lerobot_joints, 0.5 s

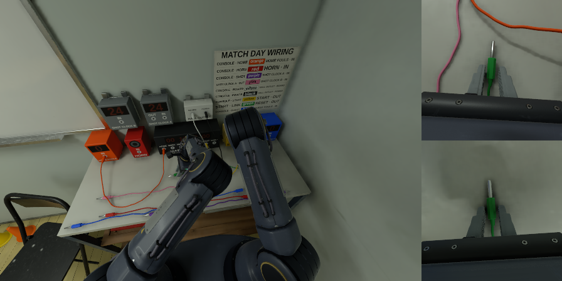R joints -25 60 -49 95 -8 33 90, 502 -345 22, 1 -42 -91, -100 -4 0, 21. L joints -55 84 -61 78 26 61 104, 510 86 23, -5 42 -90, 99 13 0, 21. Torso joints 571. Base. Camera 53 -14 726, 68 -11 -72, -16 -99 0
{"right_j1.pos": -24.7, "right_j2.pos": 59.6, "right_j3.pos": -49.1, "right_j4.pos": 94.6, "right_j5.pos": -7.9, "right_j6.pos": 32.8, "right_j7.pos": 90.4, "right_grip.pos": 20, "left_j1.pos": -54.5, "left_j2.pos": 84.0, "left_j3.pos": -61.0, "left_j4.pos": 78.1, "left_j5.pos": 25.5, "left_j6.pos": 61.4, "left_j7.pos": 104.2, "left_grip.pos": 20, "t1.pos": 571.2, "forward.pos": 0.0, "left.pos": 0.0, "turn_left.pos": 0.0}

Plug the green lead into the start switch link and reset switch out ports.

{"right_j1.pos": -24.0, "right_j2.pos": 60.7, "right_j3.pos": -48.7, "right_j4.pos": 94.2, "right_j5.pos": -7.4, "right_j6.pos": 32.1, "right_j7.pos": 90.8, "right_grip.pos": 0, "left_j1.pos": -54.1, "left_j2.pos": 84.8, "left_j3.pos": -60.5, "left_j4.pos": 77.9, "left_j5.pos": 25.8, "left_j6.pos": 60.7, "left_j7.pos": 104.5, "left_grip.pos": 0, "t1.pos": 571.0, "forward.pos": -0.1, "left.pos": -0.1, "turn_left.pos": 0.0}
